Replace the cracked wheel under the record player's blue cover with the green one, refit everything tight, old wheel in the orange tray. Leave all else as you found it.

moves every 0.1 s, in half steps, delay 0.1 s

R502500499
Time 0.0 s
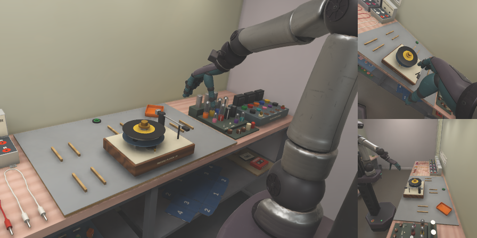C524 R526575462500600500426500567096t515488623i521606624m504606625r487607622l472604602e573496366

B501495497
B503482490
B506466480
B508453472
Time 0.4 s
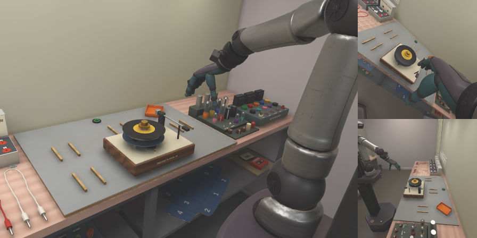C524 R530575466500600501427500569096t515488623i521606624m504606625r487607622l472604602e575496368

B508448469
B508451472
B506463479
B503480488
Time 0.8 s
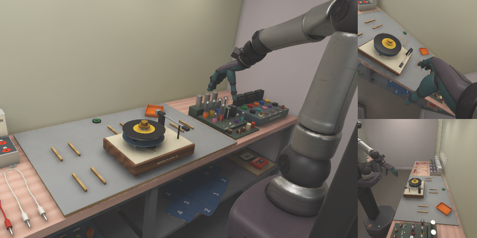C524 R552575489500600500433500574096t515488623i521606624m504606625r487607622l472604602e587496386

hold
hold
hold
hold
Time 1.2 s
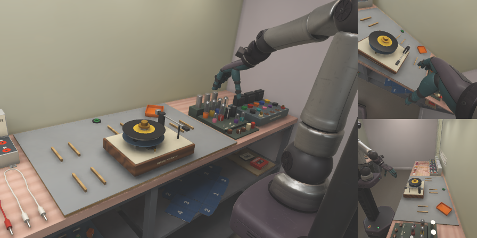C524 R554575490500600500434500575096t515488623i521606624m504606625r487607622l472604602e591496390

hold
hold
hold
hold
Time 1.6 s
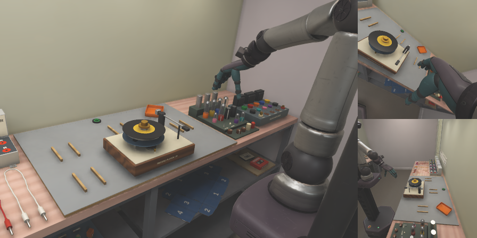C524 R555575491500600500434500575096t515488623i521606624m504606625r487607622l472604602e590496390

hold
Rr500498500
Ri501500500m501500500r500475500l501490505
Ri502500500m502500500r501445484l504460505
Ri502500500r502442458l507438483
Rr502464448l506450456
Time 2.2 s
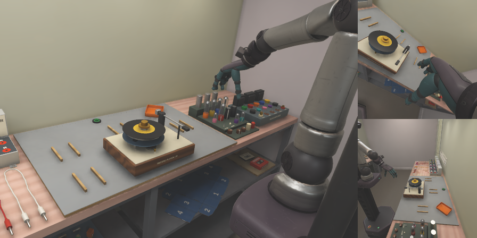C524 R555575491500600500434500575096t515488623i522605624m505606625r488576620l473588609e590496390

Rr501489464l503478457
Rr501499485l500499478
Rl500500494
R496498501t500506501i500491501m500493500r500500498l500500496
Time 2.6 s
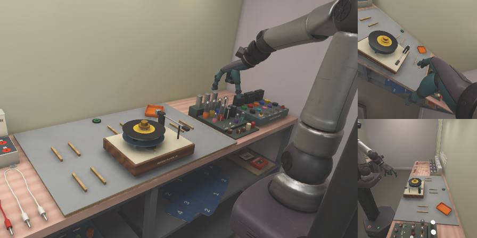C524 R555575491500600500434500575096t515488623i523606624m506606625r490540568l479539564e590496390

R473496502500498500500t500512501i500485501m500488500r500500499
R444492502500496500500t500514501i501487500m500488500
R407488504500494500500t500513500i501489500m500488500
R380484506500492500500t500513500i500488500m500488500
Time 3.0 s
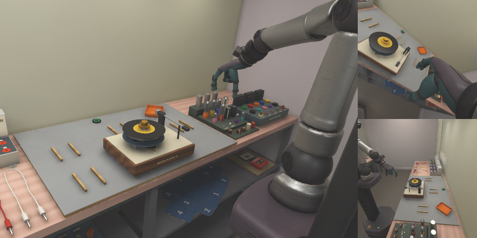C524 R551574491500600500434500575079t515499624i523591625m506595625r490540566l478539560e590496391

R360482507500490500500t500513500i500488500m500488500
R353482508501490502500t500512500i500488500m501488500
R350480508501490502500t500509500i500495500m501489500
R350480508501490502500t500502500i500496500m500495500
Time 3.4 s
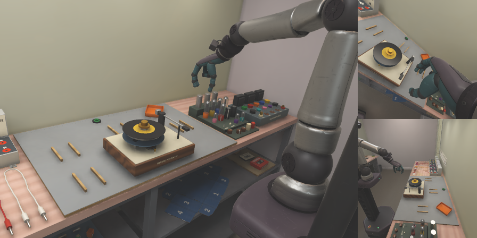C524 R529572492501600500430501571049t515515624i524577625m506580625r490540566l478539560e588497399

R350480508501490502500t500502500m500497500
R350480505501490502500t500503500i500497500m500498500l501501499
R355480507501490502500t501514498i499493499m500492498r500500498l501501498
R362482506501490502500t500505499i500498499m500497499r500500499l500500499
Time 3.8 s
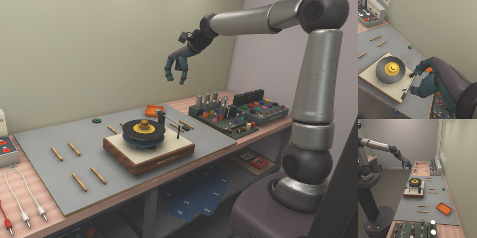C524 R503569494500600500426500567039t515519624i524573625m507573625r490540566l479539560e580499411

R385484505t500497500i500503500m500502500r500500501
R412488503500494500500r500500501l500500501
R449492501
hold
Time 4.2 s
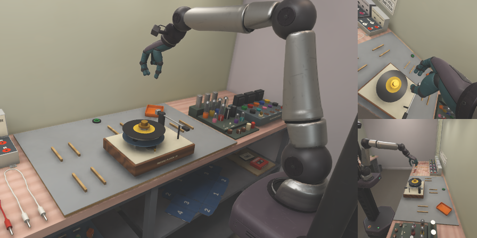C524 R481566495500600500423500563035t515522624i524573625m507572625r490540566l478539559e570504420

hold
hold
hold
hold
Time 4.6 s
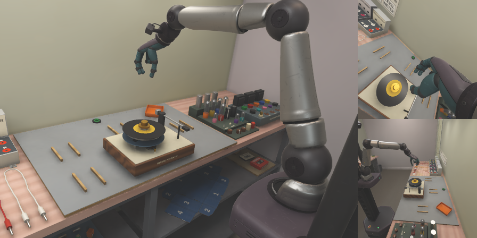C524 R478566495500600500422500563038t515520624i524573625m507573625r490540566l479539560e568505422

hold
R506496501
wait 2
R504498499
hold
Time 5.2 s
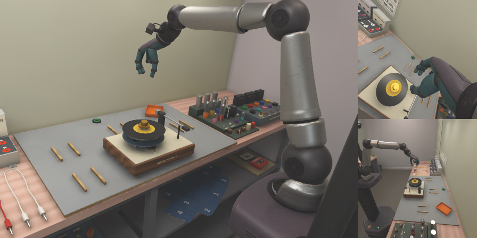C524 R478565495500600500422500563038t515520624i524573625m507573625r490540566l479539560e568505422

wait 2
R502506499e501508502
R502518499e501520502
R503536500e500536500
R504550499e500546500
R503562497e498552501
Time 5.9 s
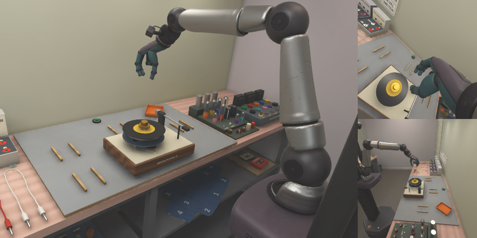C524 R478568495500600500422500563038t515520624i524573625m507573625r490540566l479539560e568507422

R503558497e500552500
R503554500e500552500
R503550500e500552500
R503550500e500552500
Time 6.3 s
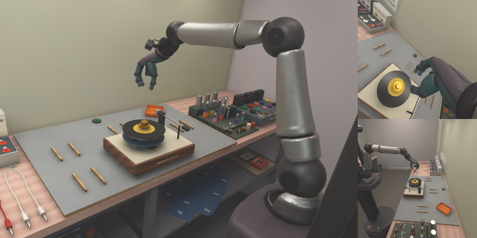C524 R478579495500600500422500563038t515520624i524573625m507573625r490540566l479539560e568516422

R502548499e500552500
R502546499e500552500
R502546499e500552500
R504550499e500552500
